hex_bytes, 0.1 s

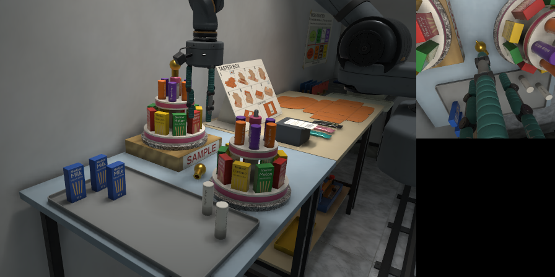R -4 253 895, 1 100 -1, 100 -1 -3, 50. Base. Camera 447, 1 34 94, 100 -4 0

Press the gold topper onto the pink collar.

8108069388008008009C0800800800
